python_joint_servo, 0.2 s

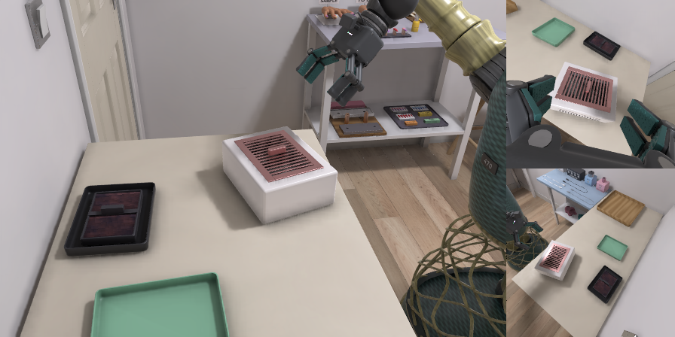R joints 137 42 74 131 83 66 76, 614 -27 1022, 67 21 -71, 31 -95 1, 112. Torso joints 394. Camera 844 818 1392, -9 -83 -55, -99 11 0
arm.servo_j([2.394, 0.732, 1.287, 2.285, 1.455, 1.147, 1.324])
arm.gripper.move(0.112)
torso.move(0.394)

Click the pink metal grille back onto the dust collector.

arm.servo_j([2.416, 0.742, 1.298, 2.295, 1.492, 1.160, 1.315])
